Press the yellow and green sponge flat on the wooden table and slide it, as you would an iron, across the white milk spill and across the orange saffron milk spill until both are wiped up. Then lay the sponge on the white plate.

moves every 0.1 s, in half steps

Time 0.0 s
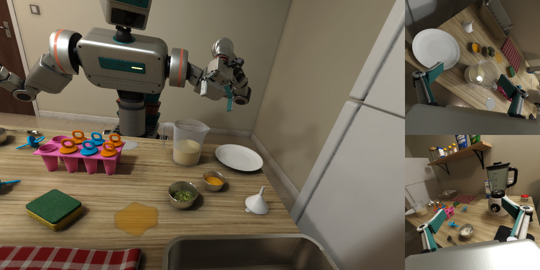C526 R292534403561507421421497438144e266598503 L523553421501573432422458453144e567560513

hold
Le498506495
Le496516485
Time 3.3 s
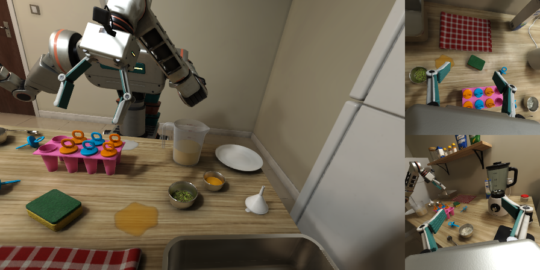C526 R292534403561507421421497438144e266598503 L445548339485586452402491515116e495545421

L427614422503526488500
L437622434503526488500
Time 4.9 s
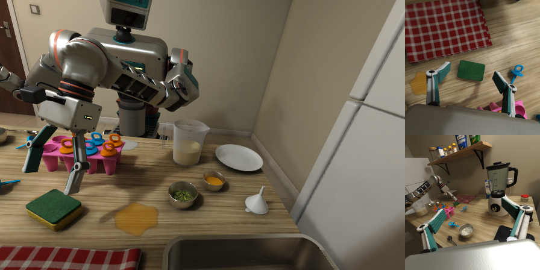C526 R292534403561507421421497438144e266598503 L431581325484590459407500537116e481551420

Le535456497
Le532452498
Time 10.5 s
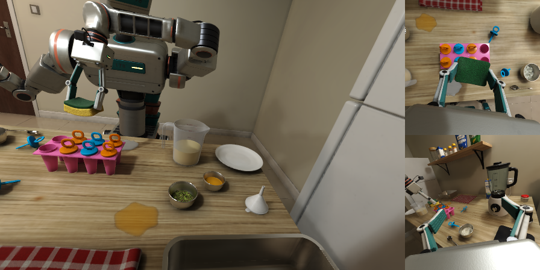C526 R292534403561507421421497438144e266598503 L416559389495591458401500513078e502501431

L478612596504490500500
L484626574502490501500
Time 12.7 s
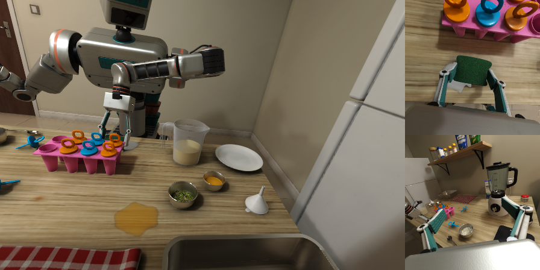C526 R292534403561507421421497438144e266598503 L430600406498591459400499502079e513518428

L592504507
L584504514
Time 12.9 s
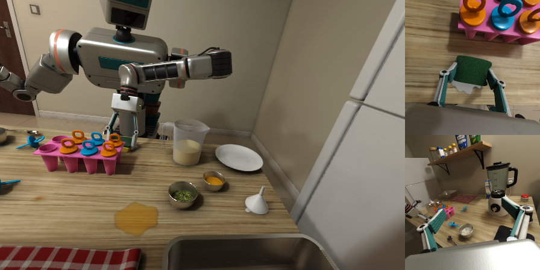C526 R292534403561507421421497438144e266598503 L437600406498591459400499502079e520519432

L561504530
L536504544
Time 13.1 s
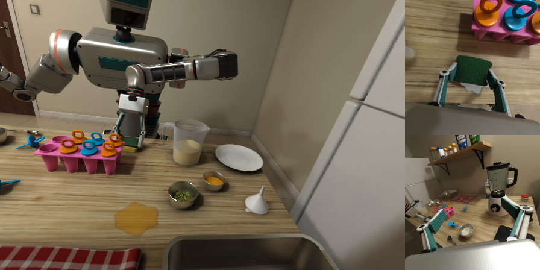C526 R292534403561507421421497438144e266598503 L443600407498591459400498502079e526519435

L516504559
L502504565
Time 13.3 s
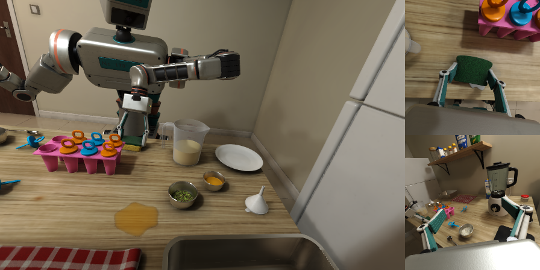C526 R292534403561507421421497438144e266598503 L445600411498591459400499502079e527519436

L473504556
L446504538
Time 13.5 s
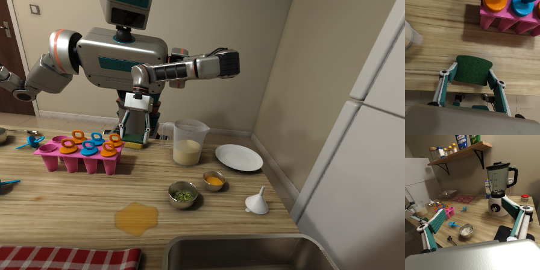C526 R292534403561507421421497438144e266598503 L444600416498591458400499502079e526517435

L421504521
L410502512
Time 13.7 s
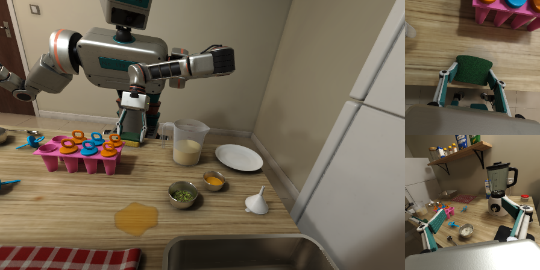C526 R292534403561507421421497438144e266598503 L439601418499591459400500501079e519515432

L404500505
L405500503
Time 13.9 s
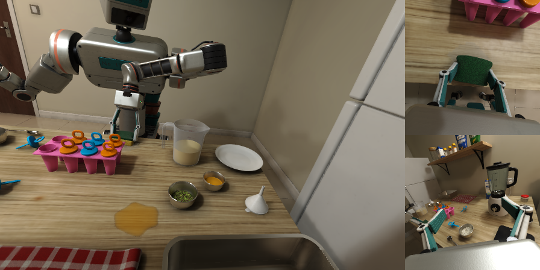C526 R292534403561507421421497438144e266598503 L432601419499591459400500501079e510514428

L412502502
L425502503
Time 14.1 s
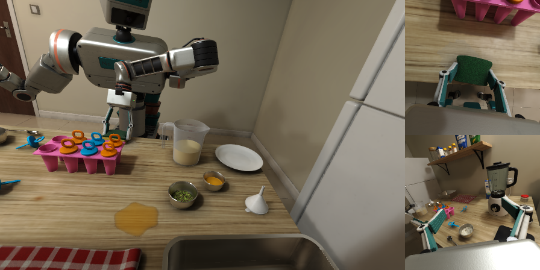C526 R292534403561507421421497438144e266598503 L425601419500591459400500501079e502513426

L448502501
hold
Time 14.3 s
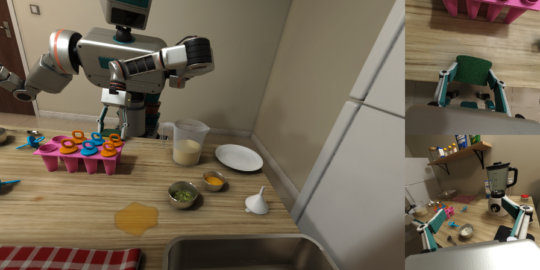C526 R292534403561507421421497438144e266598503 L420601419500591459400500501079e496512425

L487502500
hold
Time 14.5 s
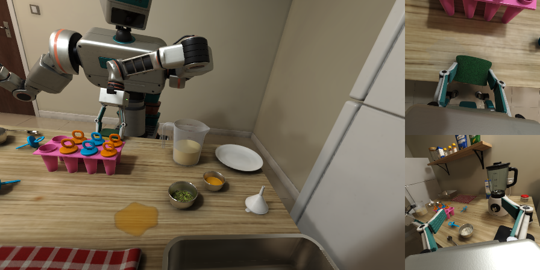C526 R292534403561507421421497438144e266598503 L418601419499591459400500501079e495512424

hold
hold
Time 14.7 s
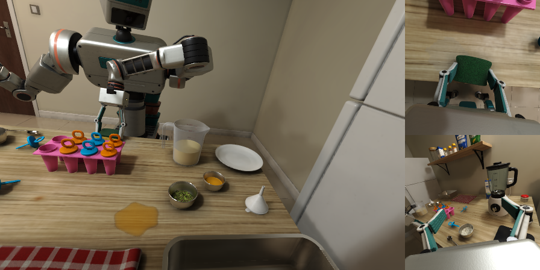C526 R292534403561507421421497438144e266598503 L418601419499591459400500501079e495512424

L497478501
L498450499500502500500
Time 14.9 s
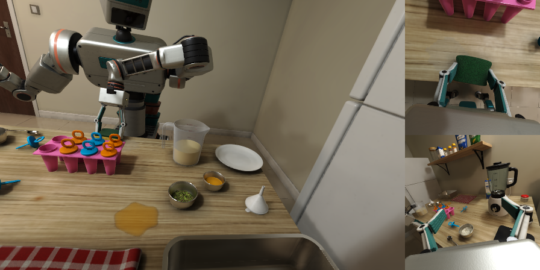C526 R292534403561507421421497438144e266598503 L418600419499591459400500501079e495512425

L500412496500504500500
L503386488500506500500
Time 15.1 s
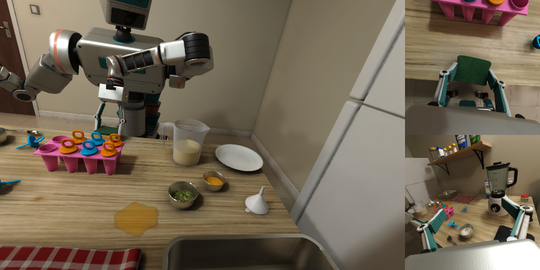C526 R292534403561507421421497438144e266598503 L418595419499591459400500502079e496508426

L509370478500506500500
L513368464502506501500
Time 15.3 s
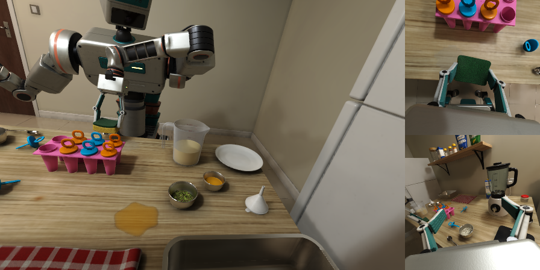C526 R292534404561507421421497438144e266598503 L418587418498591459400500504078e499502429

L520372445500506500500
L526382428500506500500
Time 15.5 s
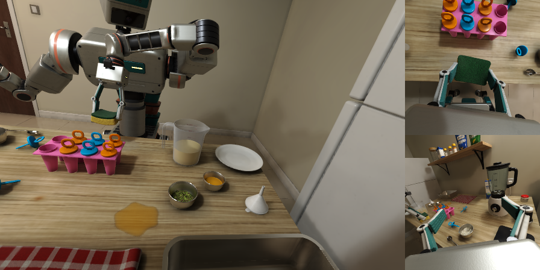C526 R292534403561507421421497438144e266598503 L420574414497591459400500506078e504498432

L534400408500508500500
L539418392
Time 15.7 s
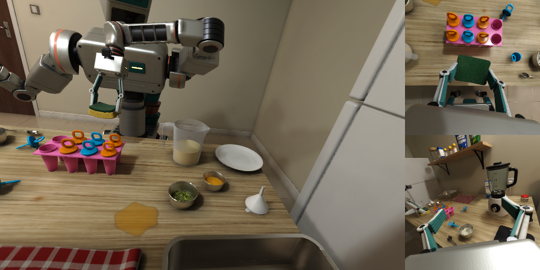C526 R292534403561507421421497438144e266598503 L422566407497591459400500507078e508496435

L545440380500506500500
L547458372500506500500
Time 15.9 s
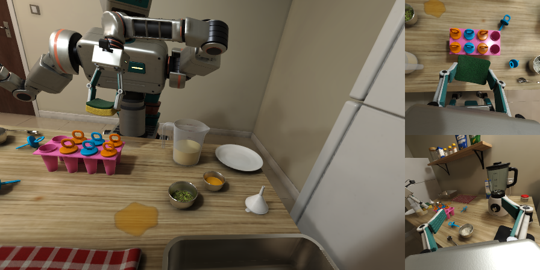C526 R292534403561507421421497438144e266598503 L425560398496592460400500509078e512498435

L550476366498506499500
L551488363497506501500
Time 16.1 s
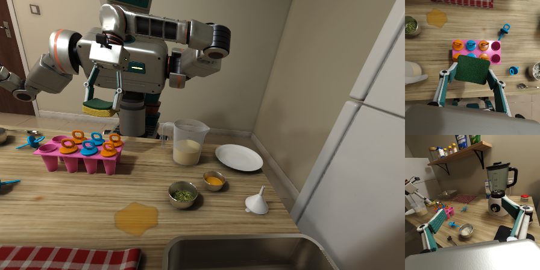C526 R292534403561507421421497438144e266598503 L429558388495592460401500511078e514501435

L551496363497506501500
L551500363497506501500
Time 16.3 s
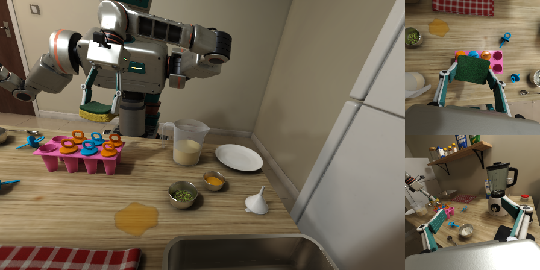C526 R292534403561507421421497438144e266598503 L433557377494592460401499513078e515506433

L551506363498508499500
L549514364
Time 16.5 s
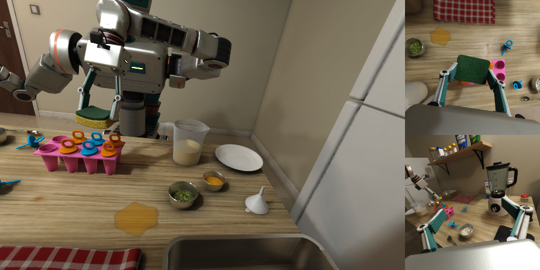C526 R292534403561507421421497438144e266598503 L437557367493592461401499515078e515510432

L548528365498506499500
L545542371497506501500
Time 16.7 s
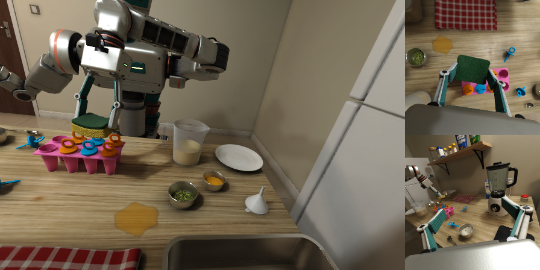C526 R292534403561507421421497438144e266598503 L441558356493592461401499516078e513515429

L543562379497506501500
L538580390496506500500
